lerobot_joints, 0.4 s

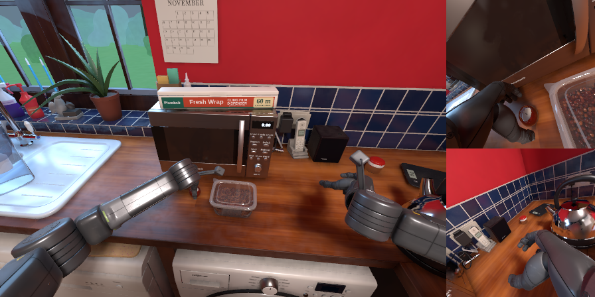R joints 55 69 -65 131 13 -88 154, 488 -332 1098, 79 21 -57, 26 -97 0, 60, tips 15 9 125, 23 84 126, 6 84 126, -10 40 66, -21 39 60. L joints 58 24 -65 85 20 -77 66, 601 111 958, 13 1 -99, -98 -18 -13, 76, tips 15 -1 125, 22 -92 126, 4 -92 126, -12 -93 122, -28 -94 107. Torso joints 385. Base. Head 0 34. Camera 81 -2 1495, 82 0 -57, 0 -100 0
{"right_j1.pos": 55.2, "right_j2.pos": 69.0, "right_j3.pos": -65.3, "right_j4.pos": 131.0, "right_j5.pos": 13.0, "right_j6.pos": -88.1, "right_j7.pos": 154.4, "right_grip.pos": 62, "right_thumb_x.pos": 14.9, "right_thumb_y.pos": 9.2, "right_thumb_z.pos": 124.5, "right_index_x.pos": 23.4, "right_index_y.pos": 84.2, "right_index_z.pos": 125.6, "right_middle_x.pos": 6.1, "right_middle_y.pos": 83.9, "right_middle_z.pos": 125.5, "right_ring_x.pos": -10.0, "right_ring_y.pos": 40.5, "right_ring_z.pos": 65.7, "right_little_x.pos": -21.4, "right_little_y.pos": 39.1, "right_little_z.pos": 59.6, "left_j1.pos": 58.4, "left_j2.pos": 23.7, "left_j3.pos": -65.4, "left_j4.pos": 85.3, "left_j5.pos": 20.5, "left_j6.pos": -76.8, "left_j7.pos": 66.1, "left_grip.pos": 79, "left_thumb_x.pos": 15.0, "left_thumb_y.pos": -0.7, "left_thumb_z.pos": 124.6, "left_index_x.pos": 21.5, "left_index_y.pos": -92.0, "left_index_z.pos": 125.6, "left_middle_x.pos": 3.8, "left_middle_y.pos": -91.9, "left_middle_z.pos": 125.7, "left_ring_x.pos": -12.2, "left_ring_y.pos": -92.6, "left_ring_z.pos": 122.0, "left_little_x.pos": -27.7, "left_little_y.pos": -94.4, "left_little_z.pos": 107.3, "t1.pos": 384.5, "forward.pos": 0.0, "left.pos": 0.0, "turn_left.pos": 0.0, "pan.pos": 0.0, "tilt.pos": 34.5}

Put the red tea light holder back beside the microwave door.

{"right_j1.pos": 55.1, "right_j2.pos": 69.0, "right_j3.pos": -65.4, "right_j4.pos": 131.0, "right_j5.pos": 12.9, "right_j6.pos": -88.1, "right_j7.pos": 154.4, "right_grip.pos": 63, "right_thumb_x.pos": 14.9, "right_thumb_y.pos": 9.3, "right_thumb_z.pos": 124.5, "right_index_x.pos": 23.4, "right_index_y.pos": 84.4, "right_index_z.pos": 125.6, "right_middle_x.pos": 6.1, "right_middle_y.pos": 83.8, "right_middle_z.pos": 125.5, "right_ring_x.pos": -9.9, "right_ring_y.pos": 40.8, "right_ring_z.pos": 65.3, "right_little_x.pos": -20.7, "right_little_y.pos": 39.3, "right_little_z.pos": 59.1, "left_j1.pos": 55.4, "left_j2.pos": 32.3, "left_j3.pos": -59.7, "left_j4.pos": 99.2, "left_j5.pos": 18.2, "left_j6.pos": -82.1, "left_j7.pos": 78.5, "left_grip.pos": 79, "left_thumb_x.pos": 15.1, "left_thumb_y.pos": -0.8, "left_thumb_z.pos": 124.6, "left_index_x.pos": 21.5, "left_index_y.pos": -92.2, "left_index_z.pos": 125.6, "left_middle_x.pos": 3.9, "left_middle_y.pos": -91.7, "left_middle_z.pos": 125.7, "left_ring_x.pos": -12.1, "left_ring_y.pos": -92.8, "left_ring_z.pos": 122.0, "left_little_x.pos": -27.6, "left_little_y.pos": -94.5, "left_little_z.pos": 107.7, "t1.pos": 384.9, "forward.pos": 0.0, "left.pos": 0.0, "turn_left.pos": 0.0, "pan.pos": 0.0, "tilt.pos": 34.6}
